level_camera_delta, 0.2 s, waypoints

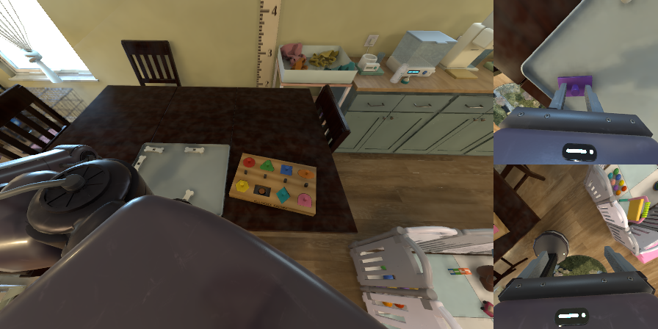R 551 365 6, 0 100 0, 82 0 -57, 110. L -460 638 270, 0 100 0, 72 0 69, 34. Base. Head 35 55. Camera 666, 0 82 57, 100 0 0

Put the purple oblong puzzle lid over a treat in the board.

R500500500500500500500 L500500500500500500478 B500500500 E499500
